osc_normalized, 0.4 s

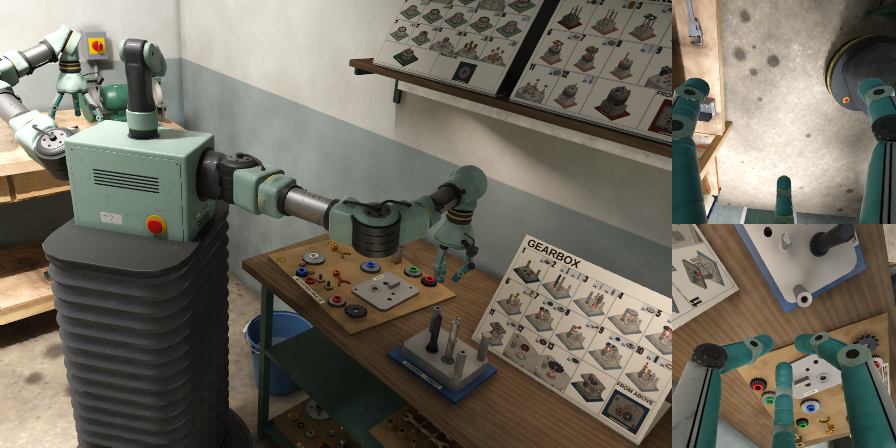R 87 -726 180, -1 0 -100, 15 99 0, 25, tips 0 -21 146, 18 10 147, -18 10 146. L 460 449 321, 0 0 -100, 0 -100 0, 142, tips 0 82 147, 71 -41 147, -71 -41 147. Base. Camera -1061 -569 842, 89 10 -44, 15 -98 9

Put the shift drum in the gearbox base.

[0.541, 0.189, 0.000, 0.000, 0.000, 0.000, 0.64, 0.000, 0.000, 0.000, 0.000, 0.000, 0.000, 0.000, 0.000, 0.000, 0.000, 0.000, 0.000, 0.000, 0.000, 0.000, -1.00, 0.000, 0.000, 0.000, 0.000, 0.000, 0.000, 0.000, 0.000, 0.000, 0.000, 0.000, 0.000]
